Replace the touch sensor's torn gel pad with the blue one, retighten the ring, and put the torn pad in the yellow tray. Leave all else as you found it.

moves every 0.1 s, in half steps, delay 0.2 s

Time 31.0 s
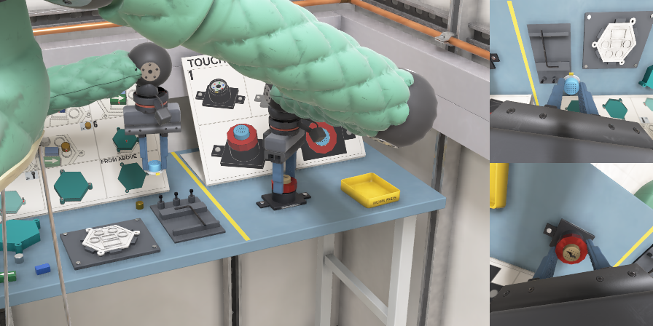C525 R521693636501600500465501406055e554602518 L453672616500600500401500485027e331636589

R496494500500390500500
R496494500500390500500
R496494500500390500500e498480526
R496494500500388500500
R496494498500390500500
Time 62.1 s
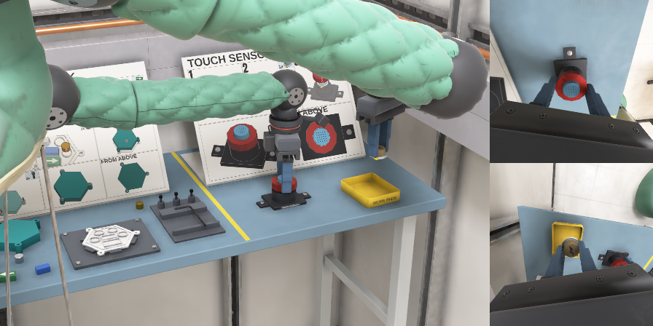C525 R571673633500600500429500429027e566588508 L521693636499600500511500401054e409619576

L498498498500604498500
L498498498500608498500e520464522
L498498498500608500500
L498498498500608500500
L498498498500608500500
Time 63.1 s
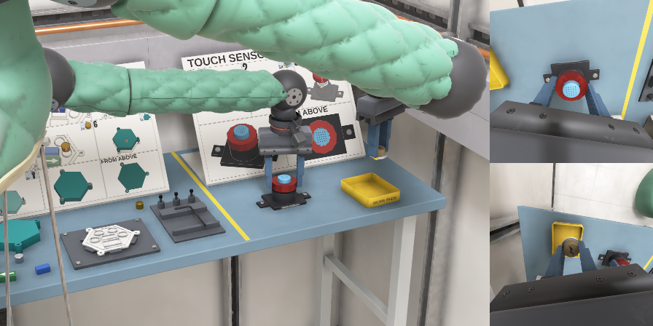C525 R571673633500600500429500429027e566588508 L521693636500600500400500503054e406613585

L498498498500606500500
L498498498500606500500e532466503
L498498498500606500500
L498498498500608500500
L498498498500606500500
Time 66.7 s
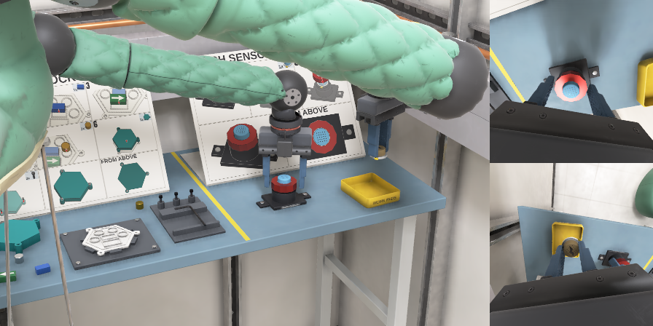C525 R571673633500600500429500429027e566588508 L521693636499600500600501501064e405602596

L496494500502392500500
L498496498502390500500
L498496498500388500500
L496496498500388500500e533500473
L496496498502392500500
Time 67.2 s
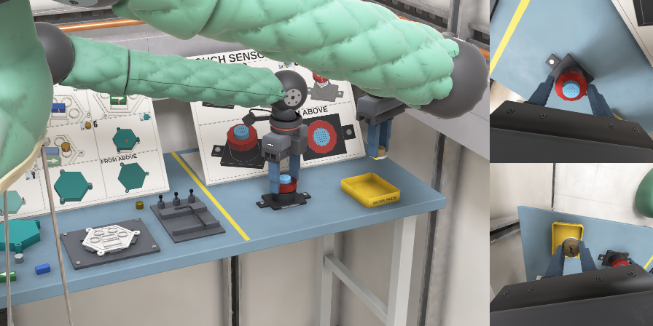C525 R571673633500600500429500429027e566588508 L521693636500600500552500586064e405605593

L496496498502390500500
L496496498500392498500
L496496498500390498500e535496475
L496494498500390500500
L496496498500392500500
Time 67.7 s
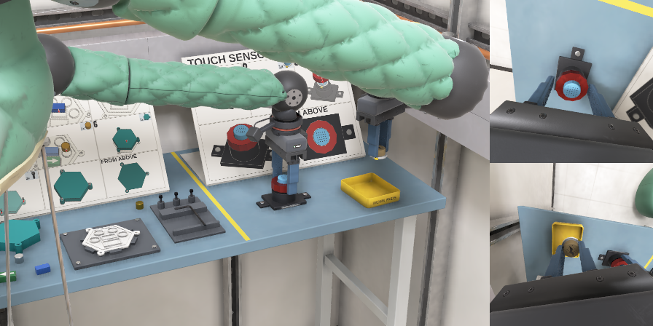C525 R571673633500600500429500429027e566588508 L521693636500600500453500588064e405610590

L496498498500390500500
L498494498502392500500
L498494496502392500500e536492479
L496496498500390500500
L496496502500390500500
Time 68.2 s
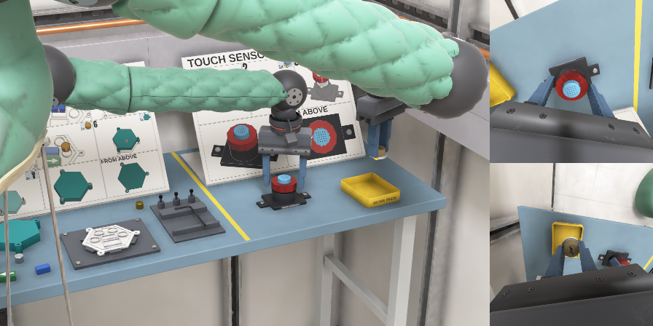C525 R571673633500600500429500429027e566588508 L521693636500600500400500505064e406613585

L496496498502392500500
L496496496502388500500e534490477
L498494496502392498500
L498494498500400498500
L496496498500434500500
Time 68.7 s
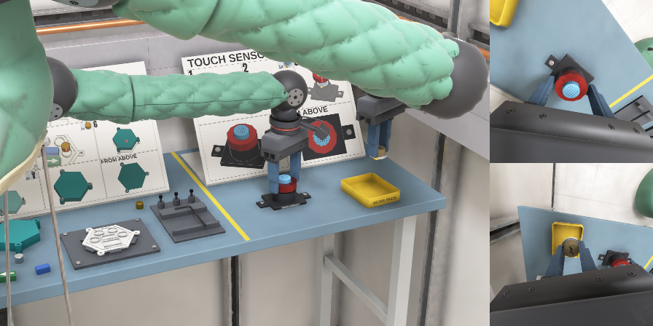C525 R571673633500600500429500429027e566588508 L521693636499600500445499417064e407617580

L496496500
hold
L496496500500500500481
hold
hold
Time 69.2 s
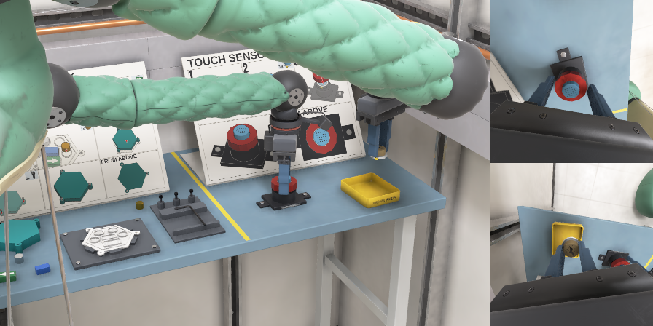C525 R571673633500600500429500429027e566588508 L521693635500600500490500401064e408619577

hold
L498494498502508500500
L498494498500546498500
L498494498500586498500e520466518
L496494498500606498500
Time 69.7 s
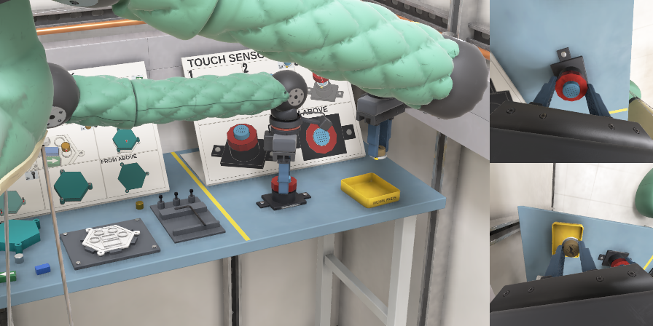C525 R571673633500600500429500429027e566588508 L521693636499600500488500401054e408618578

L496494498500610500500
L498494498500608500500
L498494498500612500500e527462515
L498494498500610500500
L498494500500610500500
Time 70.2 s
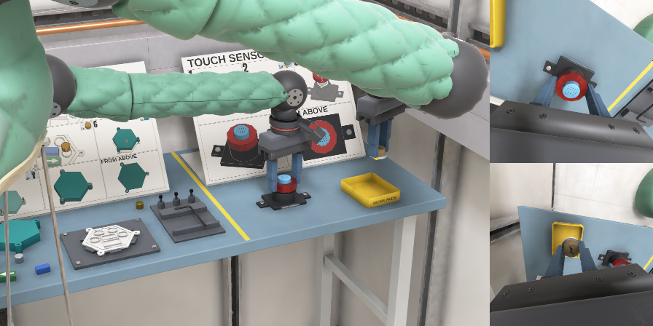C525 R571673633500600500429500429027e566588508 L521693636500600500413500450054e406616583

L498494500500610500500
L498494498500608500500e531464507
L498494498498608500500
L498494498498610500500
L498494498500610500500
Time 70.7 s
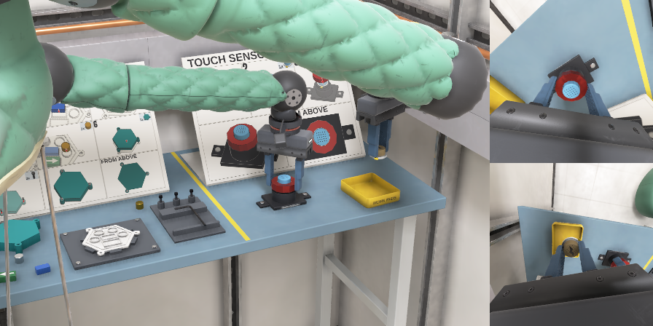C525 R571672633500600500429500429027e566588508 L521693636500600500412500548054e405612588

L498494498500612500500
L498494498500610500500e534468499
L498494498500610500500
L498496498500608500500
L498496498500610500500
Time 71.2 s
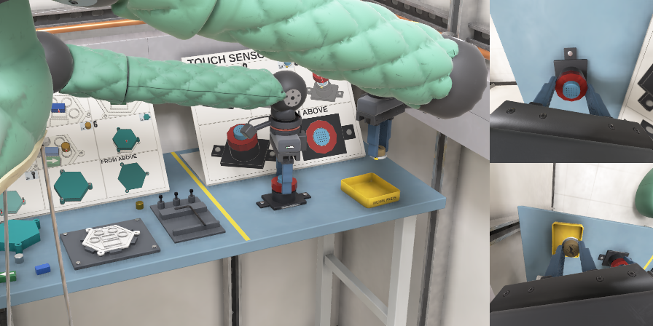C525 R571673633500600500429500429027e566588508 L521693636500600500497500600054e404607592

L498496498500610500500
L498496498500610500500e537474495
L498496498500608500500
L498496496500610500500
L498496496500612500500
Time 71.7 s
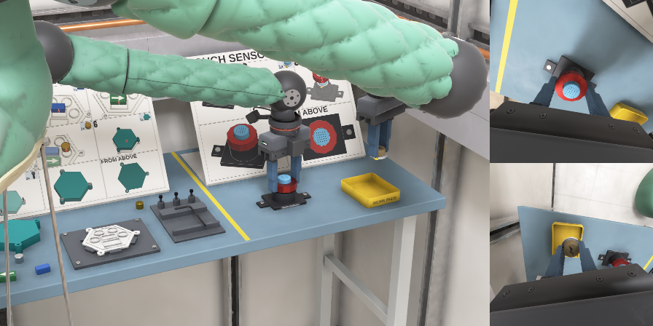C525 R571673633500600500429500429027e566588508 L521693636500600500584500555054e404603595

L498496496500612502500
L498496496500610502500e540478486
L498496496500608502500
L498496498500608502500
L496496498500604500500
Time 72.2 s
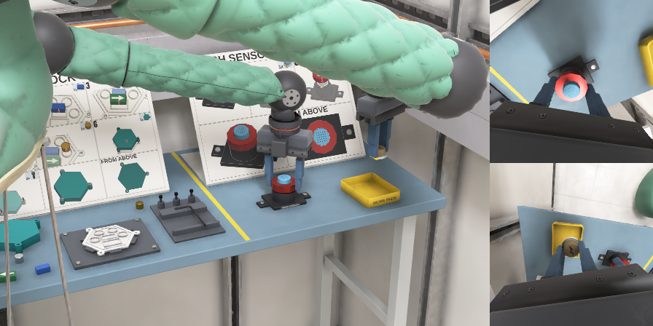C525 R571673633500600500429500429027e566588508 L521693636500600500590500456054e404600597

L496496498500564500500
L496496498500524500500
L498496498500504500500
hold
hold
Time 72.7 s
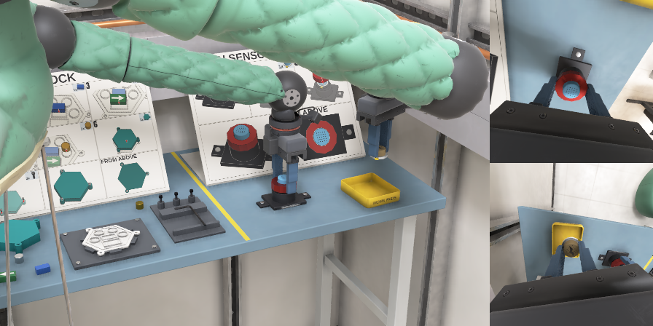C525 R571673633500600500429500429027e566588508 L521694636500600500541500409054e405598598

L498496498500498500510
hold
L496496498500500500500
L496494498
L496494498500492500500
